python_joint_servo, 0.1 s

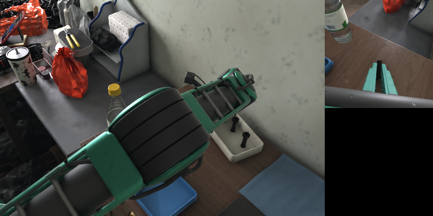R joints -22 53 37 81 -14 63 86, 602 508 17, -55 25 -80, 41 91 0, 13. Camera 636 -154 720, -7 71 -70, 99 10 0
arm.servo_j([-0.387, 0.918, 0.647, 1.416, -0.244, 1.097, 1.494])
arm.gripper.move(0.013)

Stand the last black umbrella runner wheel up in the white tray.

arm.servo_j([-0.391, 0.874, 0.641, 1.401, -0.242, 1.130, 1.480])
arm.gripper.move(0.000)
